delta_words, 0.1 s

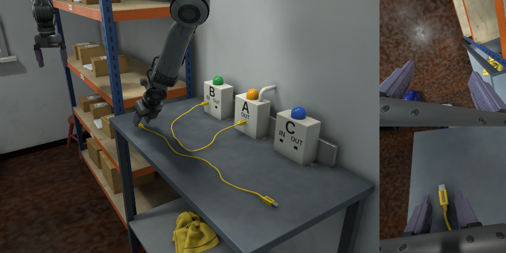R -201 504 1162, -39 78 49, 78 1 62, 40. L -594 325 1385, 0 100 0, 100 0 -3, 94. Base. Camera 1337, -1 42 91, 100 3 0

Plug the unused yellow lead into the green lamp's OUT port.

R left 2 down 11 away 3 tipaway 0 L right 0 B500500500
